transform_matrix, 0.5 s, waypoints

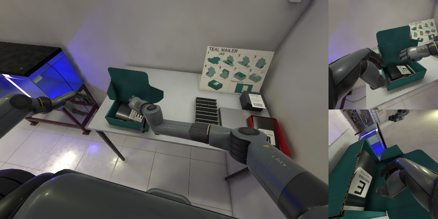R 533 271 890, 55 19 -81, 21 91 35, 35, tips 17 21 124, 26 72 125, 6 72 125, -15 73 121. L 395 442 1003, 18 -49 -85, -98 -5 -18, 40, tips 17 -19 123, 26 -75 125, 6 -75 124, -15 -75 121. Base. Camera 123 18 1463, 59 14 -79, 23 -97 0
right matrix: -0.809 0.207 0.550 0.533 0.360 0.914 0.185 0.271 -0.465 0.348 -0.814 0.890; gripper: 0.035; thumb: 0.017 0.021 0.124; index: 0.026 0.072 0.125; middle: 0.006 0.072 0.125; ring: -0.015 0.073 0.121
left matrix: -0.044 -0.983 0.181 0.395 -0.872 -0.051 -0.487 0.442 0.488 -0.179 -0.854 1.003; gripper: 0.040; thumb: 0.017 -0.019 0.123; index: 0.026 -0.075 0.125; middle: 0.006 -0.075 0.124; ring: -0.015 -0.075 0.121
base: 0.000 0.000 0.000

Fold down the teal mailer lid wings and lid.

right matrix: -0.521 0.582 0.624 0.493 0.743 0.669 -0.004 0.211 -0.420 0.462 -0.781 0.940; gripper: 0.037; thumb: 0.017 0.019 0.124; index: 0.026 0.075 0.125; middle: 0.006 0.073 0.125; ring: -0.015 0.074 0.121
left matrix: -0.044 -0.983 0.181 0.395 -0.872 -0.051 -0.487 0.442 0.487 -0.179 -0.855 1.003; thumb: 0.017 -0.018 0.123; index: 0.026 -0.074 0.125
